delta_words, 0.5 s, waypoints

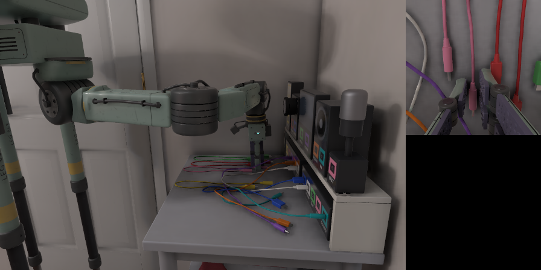R 173 332 829, 5 100 0, 15 0 99, 15. Base. Camera 350, -1 26 97, 100 4 0

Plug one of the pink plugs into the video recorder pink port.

R right 0 close 15 B500500500
